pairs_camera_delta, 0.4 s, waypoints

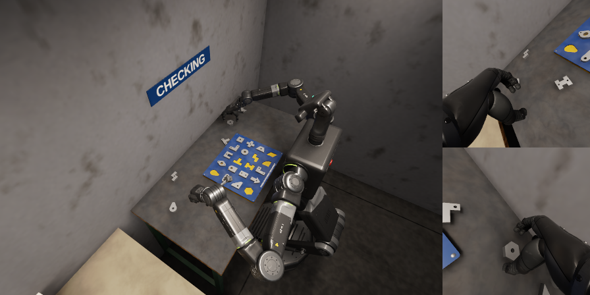R 67 -199 1669, 3 66 75, -98 -13 15, 75, tips 15 2 124, 24 92 125, 7 92 125, -10 40 66, -22 39 60. L -86 244 1089, 3 65 76, 73 50 -46, 44, tips 15 -17 124, 24 -76 125, 7 -76 125, -10 -40 66, -21 -39 59. Base. Camera 2050, -3 -65 -76

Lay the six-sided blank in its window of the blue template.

R: position x=-2 y=-7 z=+25 rotation rx=+0.4 ry=-1.0 rz=-1.0 grip=-1 thumb thumb_x=+0 thumb_y=+0 thumb_z=+0 index index_x=+0 index_y=+0 index_z=+0 middle middle_x=+0 middle_y=-1 middle_z=+0 ring ring_x=+0 ring_y=+0 ring_z=+0 little little_x=+0 little_y=+0 little_z=-1 | L: position x=+0 y=+1 z=+0 rotation rx=+0.0 ry=+0.0 rz=+0.0 grip=-1 thumb thumb_x=+0 thumb_y=+1 thumb_z=+0 middle middle_x=+0 middle_y=+0 middle_z=+0 ring ring_x=+0 ring_y=+0 ring_z=+0 little little_x=+0 little_y=+0 little_z=+0 | base forward=+0 left=+0 turn_left=+0.0
